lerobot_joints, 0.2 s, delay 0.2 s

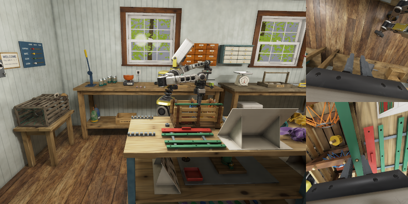R joints 88 95 -79 110 -86 99 -4, 324 -460 1031, 0 0 -100, 34 -94 0, 25. L joints 124 83 -105 105 -81 107 -48, 359 430 1092, 0 0 -100, -94 -33 0, 19. Torso joints 436. Base. Camera 355 -1764 1403, -29 92 -28, 95 30 1
{"right_j1.pos": 88.3, "right_j2.pos": 94.7, "right_j3.pos": -78.8, "right_j4.pos": 110.4, "right_j5.pos": -86.4, "right_j6.pos": 98.8, "right_j7.pos": -4.0, "right_grip.pos": 23, "left_j1.pos": 123.6, "left_j2.pos": 83.2, "left_j3.pos": -105.2, "left_j4.pos": 104.7, "left_j5.pos": -81.4, "left_j6.pos": 106.7, "left_j7.pos": -48.4, "left_grip.pos": 17, "t1.pos": 436.3, "forward.pos": 0.0, "left.pos": 0.0, "turn_left.pos": 0.0}

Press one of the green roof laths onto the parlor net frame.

{"right_j1.pos": 87.0, "right_j2.pos": 94.8, "right_j3.pos": -80.1, "right_j4.pos": 110.3, "right_j5.pos": -87.1, "right_j6.pos": 96.4, "right_j7.pos": -4.4, "right_grip.pos": 0, "left_j1.pos": 123.6, "left_j2.pos": 82.8, "left_j3.pos": -105.2, "left_j4.pos": 104.5, "left_j5.pos": -81.3, "left_j6.pos": 106.7, "left_j7.pos": -48.1, "left_grip.pos": 17, "t1.pos": 435.7, "forward.pos": 0.0, "left.pos": 0.0, "turn_left.pos": 0.0}
